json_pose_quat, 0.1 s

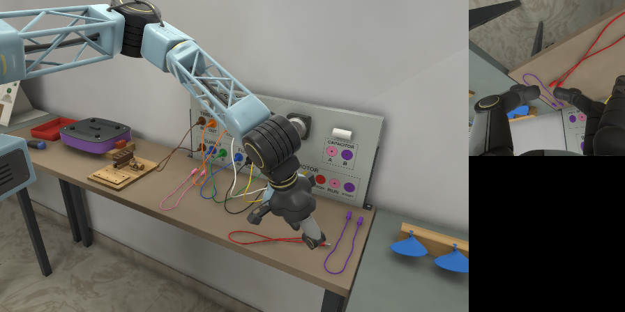R 464 -539 90, 30 -25 -92, 69 72 3, 22, tips 0 -24 158, 30 124 157, 0 21 160, -30 125 157. Camera -171 -590 601, 84 29 -45, 34 -94 2
{"arm": {"position": [0.464, -0.539, 0.090], "rotation": [0.192, 0.367, 0.908, -0.062], "gripper": 0.022, "thumb": [0.000, -0.024, 0.158], "index": [0.030, 0.124, 0.157], "middle": [0.000, 0.021, 0.160], "ring": [-0.030, 0.125, 0.157]}}

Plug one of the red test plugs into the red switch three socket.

{"arm": {"position": [0.460, -0.573, 0.082], "rotation": [0.183, 0.434, 0.877, -0.092], "thumb": [0.000, -0.023, 0.158], "index": [0.030, 0.125, 0.156], "middle": [0.000, 0.022, 0.161], "ring": [-0.030, 0.124, 0.157]}}
